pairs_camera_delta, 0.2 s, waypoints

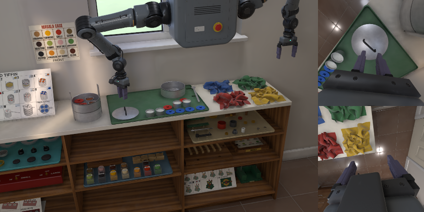R 805 -318 2088, 4 89 45, 98 -14 17, 94. L -222 -60 2027, 4 89 46, -72 -29 63, 32. Base. Camera 1822, -4 -89 -45

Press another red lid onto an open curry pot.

L: position x=+51 y=+1 z=+11 rotation rx=-0.1 ry=-1.8 rz=-0.9 | base forward=+0 left=+0 turn_left=+0.0
